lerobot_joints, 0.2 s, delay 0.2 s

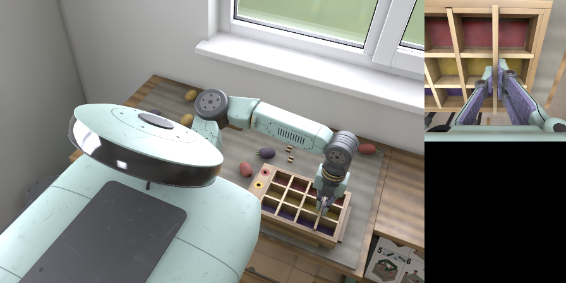R joints -21 111 81 115 68 90 -96, 551 -274 58, 1 0 -100, 1 -100 0, 6. Torso joints 562. Base. Camera -219 -288 1014, 64 31 -70, 44 -90 0
{"j1.pos": -20.8, "j2.pos": 110.5, "j3.pos": 80.6, "j4.pos": 114.8, "j5.pos": 68.0, "j6.pos": 89.7, "j7.pos": -96.3, "grip.pos": 5, "t1.pos": 562.4, "forward.pos": 0.0, "left.pos": 0.0, "turn_left.pos": 0.0}

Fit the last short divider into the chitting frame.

{"j1.pos": -20.9, "j2.pos": 110.1, "j3.pos": 81.0, "j4.pos": 114.9, "j5.pos": 68.2, "j6.pos": 89.3, "j7.pos": -96.2, "grip.pos": 0, "t1.pos": 562.3, "forward.pos": 0.0, "left.pos": 0.0, "turn_left.pos": 0.0}
